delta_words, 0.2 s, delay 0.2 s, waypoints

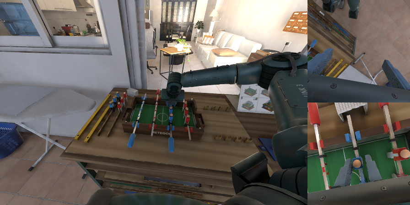R 100 401 504, 6 90 43, 99 -1 -12, 30. L -303 89 47, 0 100 0, -93 0 -38, 110. Base. Head -22 38. Camera 483, 0 61 79, 100 0 0

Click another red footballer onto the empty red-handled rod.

R left 1 up 2 tipaway 0 open 2 L right 0 B500500500 E501500
